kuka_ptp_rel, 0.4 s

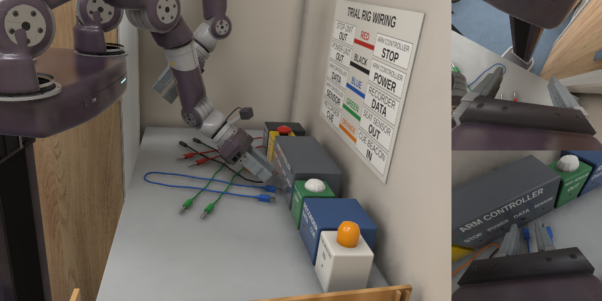R joints -51 54 50 54 78 -48 154, 495 94 53, 81 -16 -57, -19 -98 0, 34. L joints 22 31 13 127 6 49 1, 209 233 194, -56 -31 -77, -48 88 0, 94. Torso joints 796. Base. Camera 451 -835 483, -6 92 -38, 99 9 6

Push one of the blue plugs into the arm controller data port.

R: PTP_REL {A1 0.25, A2 2.38, A3 -0.22, A4 -2.03, A5 -1.48, A6 0.27, A7 0.97}
L: PTP_REL {A1 0.01, A2 0.05, A3 -0.02, A4 -0.07, A5 -0.01, A6 0.07, A7 0.00}
